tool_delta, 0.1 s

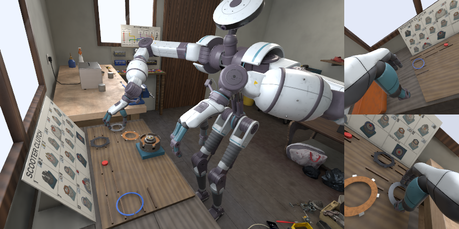R -308 607 1038, 0 100 0, -90 0 -44, 70, tips 22 13 153, 30 102 154, 5 105 154. L 89 363 519, 0 100 0, 84 0 54, 86, tips 21 -5 153, 30 -111 154, 5 -111 154. Base. Camera 647, 3 44 90, 100 -8 0

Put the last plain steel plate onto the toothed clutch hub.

R501501485500500500485t501512499i500492499m500496499 L500500500500500500501t500500500i500500500m500500500 B500500500
